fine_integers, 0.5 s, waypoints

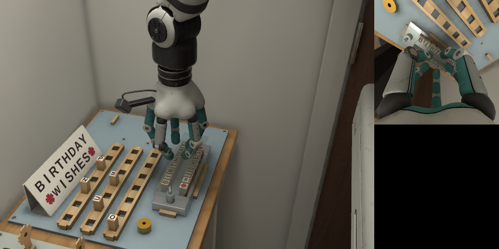R 459 -182 88, 0 0 -100, -23 -97 0, 35, tips 0 -26 146, 25 -8 147, 16 21 146, -15 20 146, -25 -8 147. Base. Camera 234 445 597, 25 -78 -57, -95 -31 0
45913,-18152,8827,31175,-3582,-46,3543,0,-2554,14617,2459,-814,14687,1554,2085,14609,-1537,2048,14648,-2462,-814,14666,0,0,0

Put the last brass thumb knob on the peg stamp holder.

46750,-10064,8797,28928,12199,17,3563,0,-2563,14617,2445,-816,14690,1556,2097,14605,-1574,2041,14664,-2460,-822,14583,-1,7,5
